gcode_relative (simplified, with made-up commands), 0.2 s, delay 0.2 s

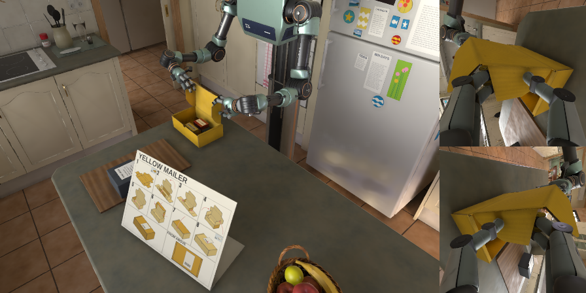R 482 -107 166, -1 88 -48, 13 47 87, 25, tips 0 -23 144, 12 20 146, -12 18 146. L 481 114 166, 0 -88 -48, -14 47 -87, 28, tips 0 25 145, 12 -21 146, -12 -19 146. Base. Camera 1226 1116 942, -46 -63 -63, -78 62 -4

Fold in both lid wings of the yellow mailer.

T1 G91 G1 X1.5 Y0.8 Z-1.4 A-0.1 B1.5 C2.4 S9.7
T1 M100 (thumb) 0.0 2.9 -0.9
T1 M100 (index) 0.0 -0.9 0.0
T1 M100 (middle) 0.0 -1.0 -1.0
T2 G91 G1 X1.1 Y-0.9 Z-1.1 A-0.4 B1.2 C-2.2 S12.4
T2 M100 (thumb) 0.0 -1.0 0.0
T2 M100 (index) 0.0 1.2 -0.1
T2 M100 (middle) 0.0 1.7 -0.5
